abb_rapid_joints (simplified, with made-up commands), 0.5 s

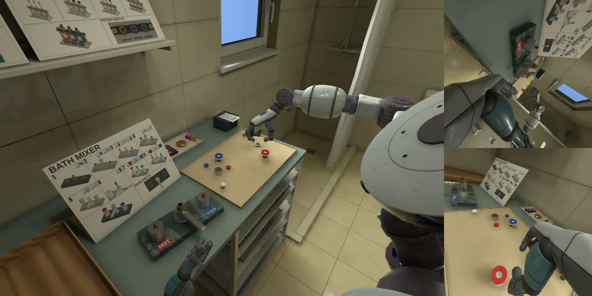R joints 133 73 -100 87 121 -59 -29, 754 -464 879, -14 18 -97, 79 62 0, 26, tips 24 26 133, 25 91 135, 8 55 92. L joints 26 28 21 137 108 -71 114, 503 178 974, 7 -85 52, -45 44 78, 119, tips 21 14 152, 30 -130 154, 6 -130 154. Torso joints 290. Base. Camera 236 388 1504, 56 -61 -56, -75 -67 -1
T_ROB_R: MoveAbsJ [132.7,73.2,-100.0,86.9,121.2,-59.1,-29.0], v10, fine, tool0;
T_ROB_R: g_MoveTo 26.0;
T_ROB_R: Set_thumb [24.1,26.2,133.0];
T_ROB_R: Set_index [24.7,90.6,135.0];
T_ROB_R: Set_middle [8.3,54.6,92.5];
T_ROB_L: MoveAbsJ [26.0,27.7,20.9,136.7,108.3,-70.7,113.8], v10, fine, tool0;
T_ROB_L: g_MoveTo 119.0;
T_ROB_L: Set_thumb [21.4,13.6,151.9];
T_ROB_L: Set_index [29.9,-129.6,153.6];
T_ROB_L: Set_middle [5.8,-130.1,154.5];
Set_torso [290.4];
Set_base [0.0,0.0,0.0];

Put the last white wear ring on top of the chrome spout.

T_ROB_R: MoveAbsJ [131.2,71.4,-99.8,74.0,128.1,-65.9,-40.3], v200, fine, tool0;
T_ROB_R: g_MoveTo 27.0;
T_ROB_R: Set_thumb [24.2,25.0,133.3];
T_ROB_R: Set_index [24.7,90.2,134.8];
T_ROB_R: Set_middle [8.3,54.8,92.9];
T_ROB_L: MoveAbsJ [26.2,27.9,21.0,136.8,108.5,-70.6,114.0], v10, fine, tool0;
T_ROB_L: Set_thumb [21.4,13.5,151.9];
Set_torso [287.6];
Set_base [-0.1,-0.1,0.0];
